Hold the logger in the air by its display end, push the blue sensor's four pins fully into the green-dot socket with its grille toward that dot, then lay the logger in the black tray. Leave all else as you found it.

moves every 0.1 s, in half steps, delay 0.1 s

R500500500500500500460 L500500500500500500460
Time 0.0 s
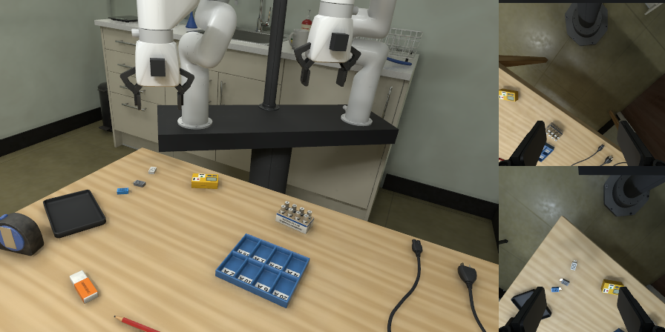C529 R450578458500600500597500524089e484486554 L551558467500600500597500523089e605489559

R498504492500488500460 L497502497499490504460
R494512479500468500460 L493504489498476509460
R490524461500442500460 L490506480496458516460
R486534446500418500463 L485508473496440524473
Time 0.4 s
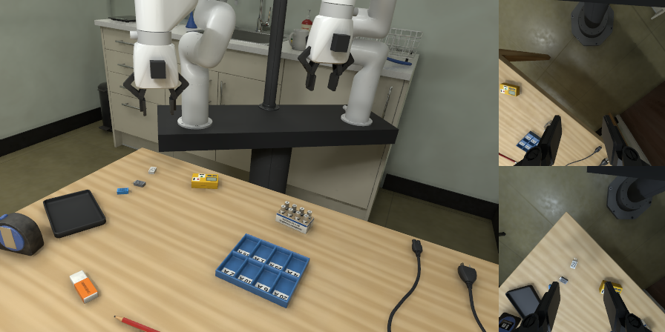C529 R449580455500600500593500536048e482486553 L550559466496600499594504533044e605489559

R483538436500402500500 L482510470498428530500
R484540432500396500500 L479510468502424532500
R484540432498396501500 L481510466505426534500
R483540430498396501500 L481510466507426535500
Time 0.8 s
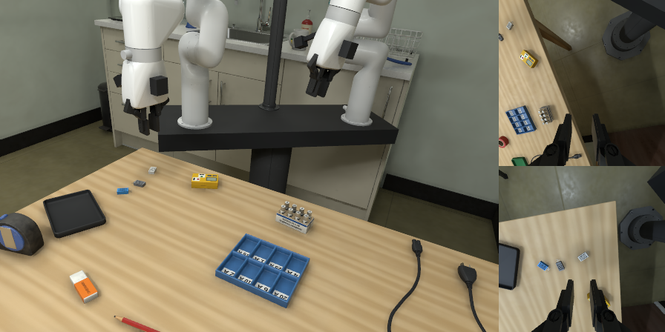C529 R446587443501600501552499586022e465483540 L546560460479598493566519572028e607488559

R480540433498404501500 L481512466512426536500
R482540434498414501500 L479510468514428538500
R484542440498432501500e424532440 L481510468519430539500
R487542443498454501500 L481510468521432540500
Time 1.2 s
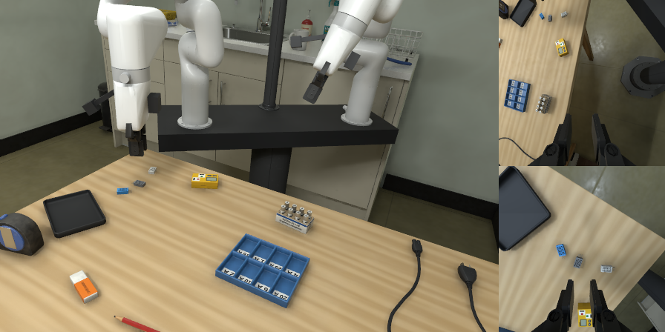C529 R442595430500600500491500600022e448486527 L542562454462591486519522596028e607489558

R485536452500476500500 L481510466525434541500
R490528463 L479510468527436540500
R494516479 L479510468530438542500
R498508492 L479508468532440543500
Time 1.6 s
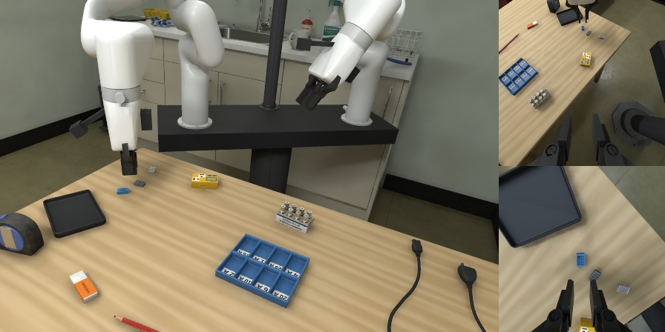C529 R440602422501600501475499597022e437493517 L538564447446582481471503596028e607490555

L483510467535442546500
L481508466538444548500
L479510468542446547500
L479508468543450546500
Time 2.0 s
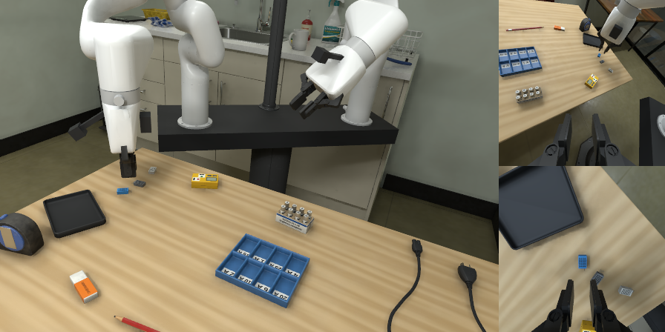C529 R440602421500600501476500597022e436493516 L534566441431568475441467574028e607492551

L481508468546452548500
L481508468546456550500e496522470
L481508468549460551500
L481508468551464551500
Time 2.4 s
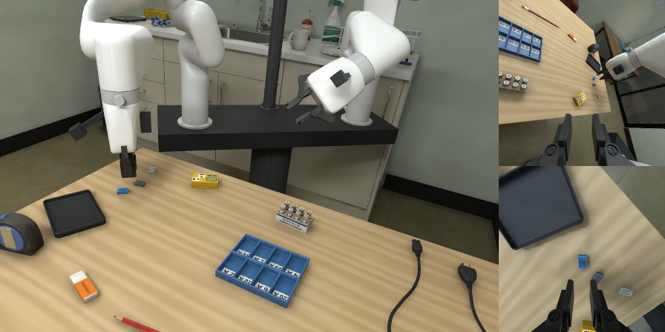C529 R440602421500600500476500597022e437493516 L530568435420553471440429537028e606496545

L484506471547470545500
L486504479538478535500
L492502486523486523500
hold
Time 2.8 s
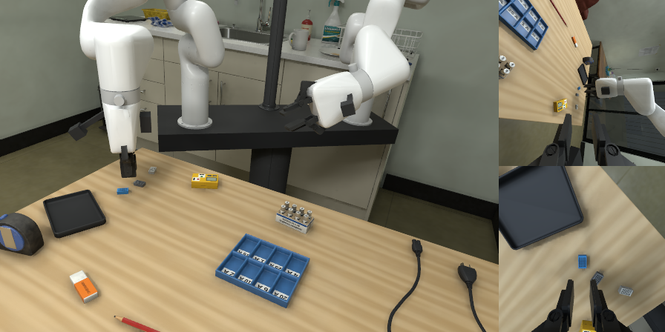C529 R440602421500600500476500597022e437493516 L527569429413538469459409503028e607501539

L498502499503498503500
hold
hold
R502510499
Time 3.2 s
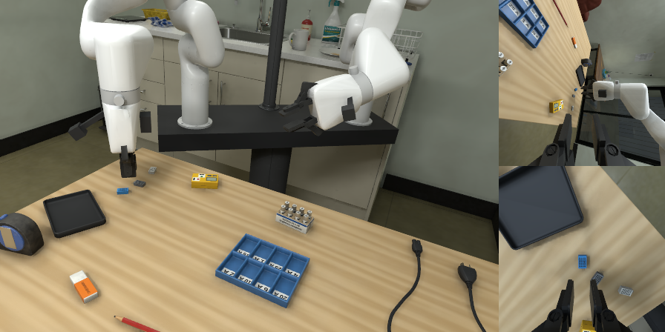C529 R440602421500600500476500597022e437493516 L527569429413537468462408500028e607502538

R502522499
R502538501499498502500
R501546502
R501546502
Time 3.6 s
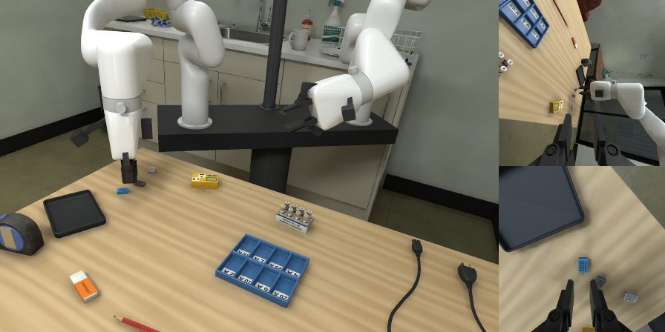C529 R440607421500600500475500597022e436494514 L527569429413537468461408500028e607502538

R501540502
R501528502
R500516500
R500508500
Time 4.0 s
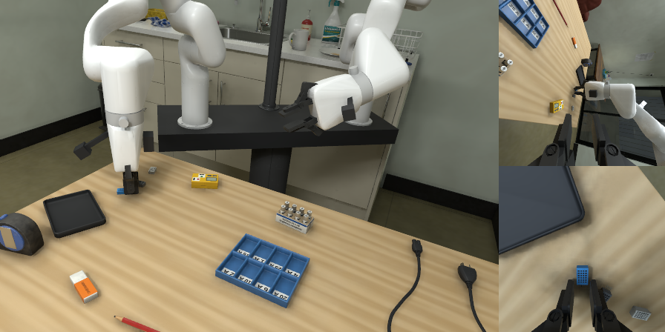C529 R440614421499600500475500597022e434497511 L527569429413537468461408500028e607502538

hold
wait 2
R500500500500500500478
hold
hold
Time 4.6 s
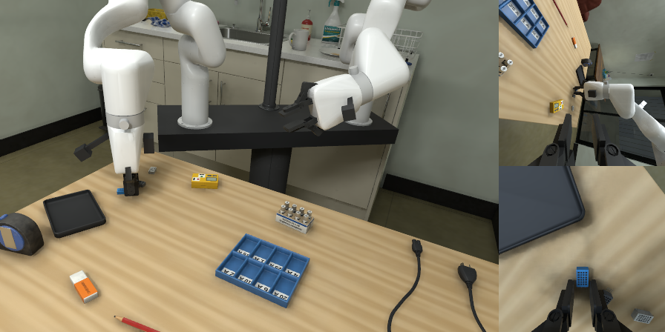C529 R440615421499600500475500597022e434497510 L527569429413537468461408500028e607502538

hold
hold
hold
R500492500
R500474500
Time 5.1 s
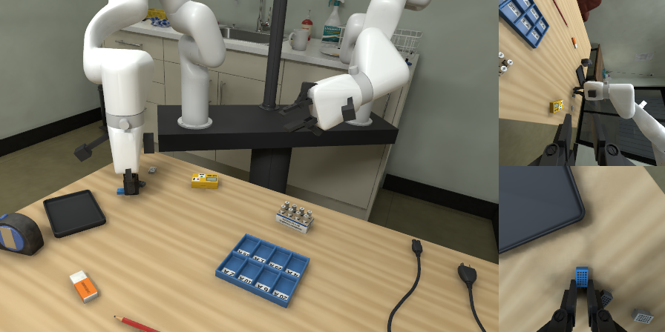C529 R440615421499600500475500597014e434497510 L527569429413537468461408500028e607502538

R513454501499490496500e504484524
R534438503500470492500e506480529
R562436506499446488500e506480531
R589438507495424483500e503484528
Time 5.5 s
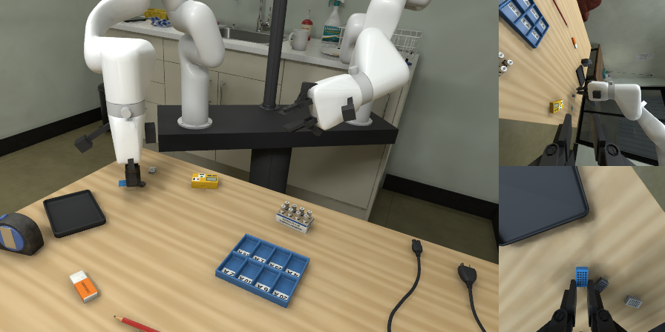C529 R443607422502600499467501595014e435495514 L527569429413537468461408500028e607502538

R604446511494412479500 L493504498
R609448512491406475500 L477510492
R610446510486404477500 L455518485
R610448510481404476500e474506511 L434528478
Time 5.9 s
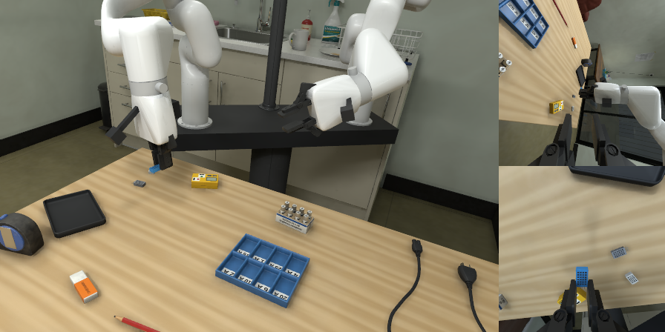C529 R461596423514599499423512563014e436492520 L526569428413537468461408500028e606503537

R613448511479406475500e462514504 L425532475
R608448510477408475500e456522497 L426532472
R600450509475418478500e458524490 L438524477
R581460507476434481500 L454518483
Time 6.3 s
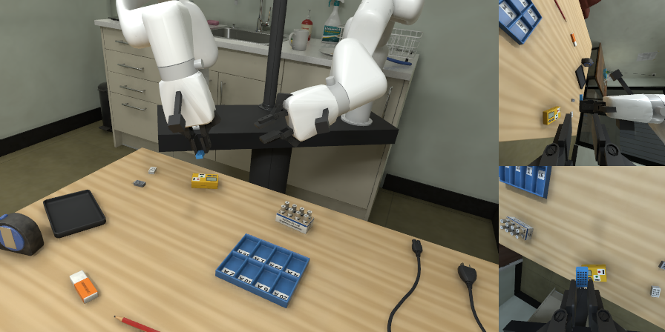C529 R483586426530595499405530503014e431493521 L512575424412537469461408500028e600512531

R551474505484458488500 L475512490
hold
L498500499
R500500500
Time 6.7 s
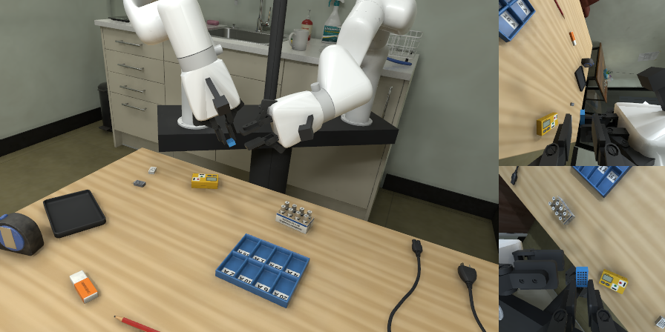C529 R494580427538592500412536468014e426496520 L506578421413537468461408500028e596517528

R500500500500500500500
R500500500 L498500499
L493504496
L483508492
L472512489
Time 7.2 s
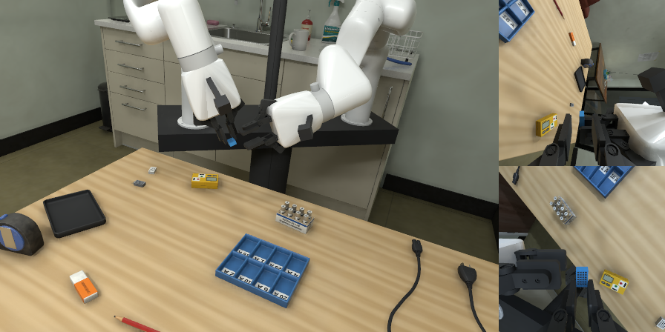C529 R494580427538592500412536468014e426496519 L506578421413537468461408500028e595518528

L467510486501502502500
L474510488
L484508494
R500500500 L491502498
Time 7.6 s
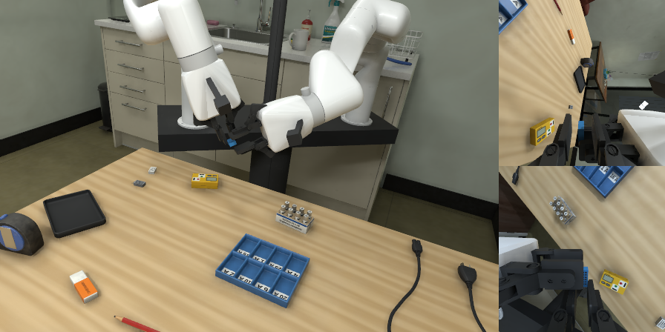C529 R494580427538592500412536468014e426496519 L500580419412536469462408500028e592524526

hold
hold
hold
L500502500
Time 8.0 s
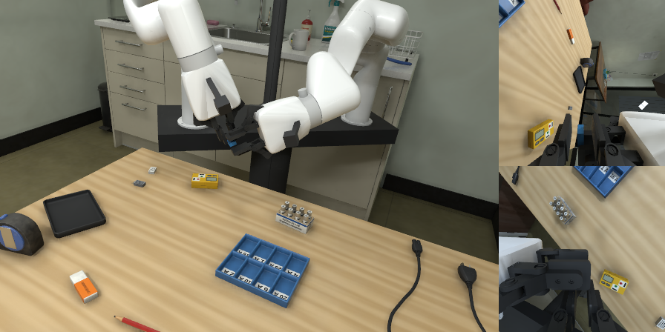C529 R494580427538592500412536468014e426496519 L499580418412536469462408500028e591525526

hold
L500500500500500500472
hold
hold
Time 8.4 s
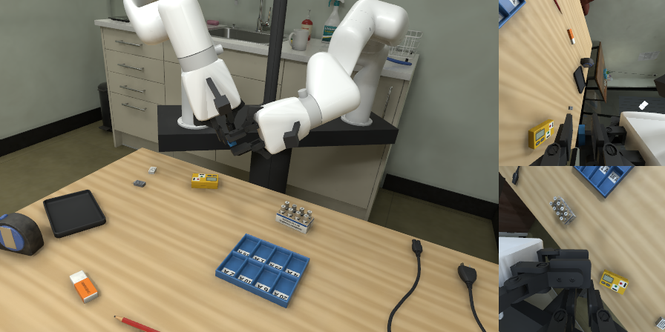C529 R494580427538592500412536468014e426496519 L499581418412536469462407500019e591525526

L500500500
hold
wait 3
R500500500500500500540
R500500500500500500540
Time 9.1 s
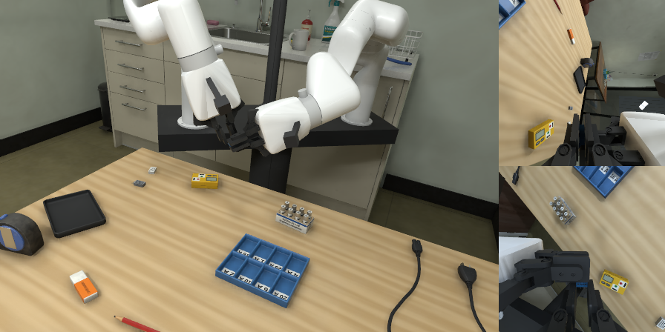C529 R494580427538592500412536468014e426496519 L499581418412536469462408500007e591525526

R500500500500500500540
R500500500500500500533
hold
hold
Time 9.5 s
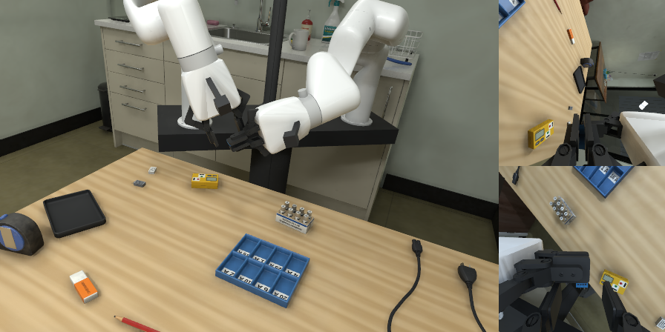C529 R494580427538592500412536468059e426496519 L499580418412536469462407500007e591525526

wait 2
R498496501500498500500 L509496502498500499500
R492488502499494502500 L524490504496500499500
R488484503493480506500 L546480502484502496500
R487492506487464512500 L567472495469508492500
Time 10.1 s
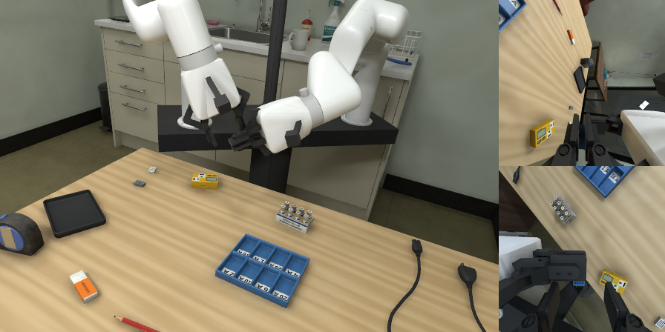C529 R494579427538592500413536467060e426496520 L500580419412536468462408501007e593523526

R488510509480444518500 L577468486451512486500
R491530513477428523500 L580466473438514484500
R496546516478414527500 L578466465428516480500
R496552516481410528500e501512473 L578470460425516476500e527486501
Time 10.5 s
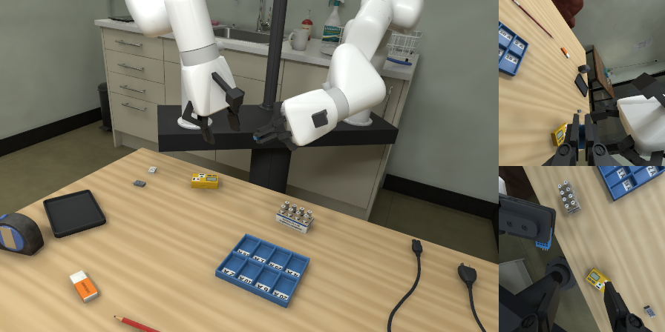C529 R491580428528596500427521436060e425496520 L514574416413533463456416531007e600516528

R493552514485412529500e501514473 L580468460423514475500
R493550514489414528500 L578468460422512473500
R496552518492424525500 L578466460424510471500
R494552518494440518500 L581468462424508471500
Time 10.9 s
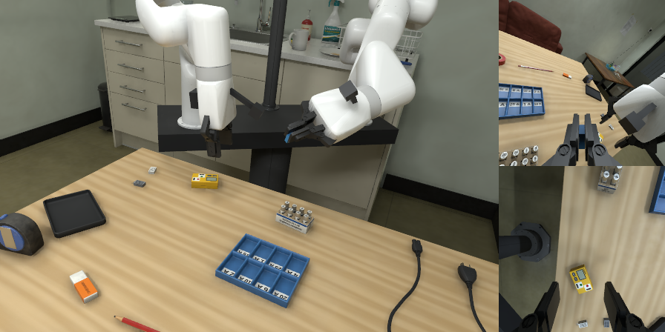C529 R490590431509600501475503403060e426499514 L529568409414526456449451571007e606513528

R491548519499464511500 L570470467433508472500
R493538514500484506500 L557478472446506477500
R495524512 L535484482465502485500
R497512505 L516492491
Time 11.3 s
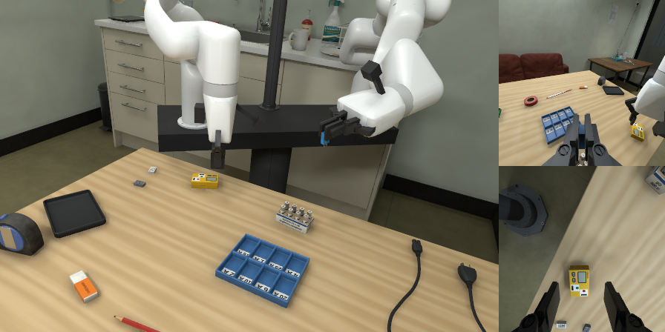C529 R489599435500600500504500400060e426501512 L543562402416521450448497586007e611512527

L503498497496500499500
hold
L500500500
R500502500
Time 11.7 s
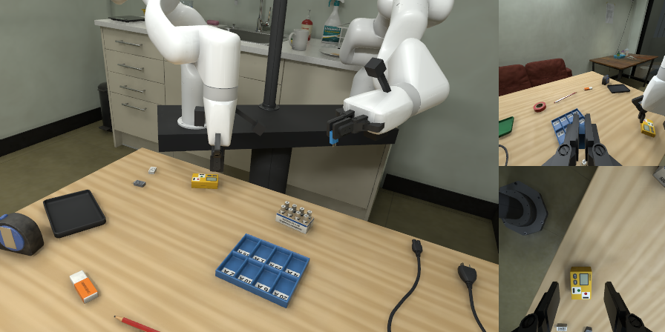C529 R489601435500600500504500400060e426500512 L545561401416519449449504586007e611512527

R501512502
R501524502
R501540502499498498500
R500548500
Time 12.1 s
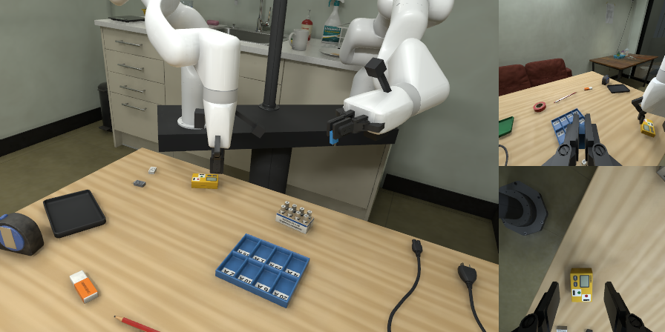C529 R489603435500600500504500400060e426501511 L545561401416519449449504586007e611512527

R499550502
R502542501e495518481
R502530501
R498520501
